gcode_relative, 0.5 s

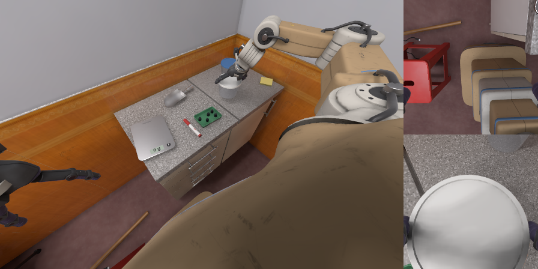R 466 -558 137, 51 -29 -81, -49 -87 1, 119, tips 0 -71 147, 0 65 147. L 327 166 221, 0 -1 -100, 0 -100 1, 126, tips 0 75 146, 0 -74 147. Camera 80 -47 552, 43 -36 -83, -64 -77 0

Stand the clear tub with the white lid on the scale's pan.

T1 G91 G1 X18.6 Y135.6 Z-1.0 A0.0 B-0.3 C14.5 S104.2
T2 G91 G1 X2.6 Y7.2 Z0.0
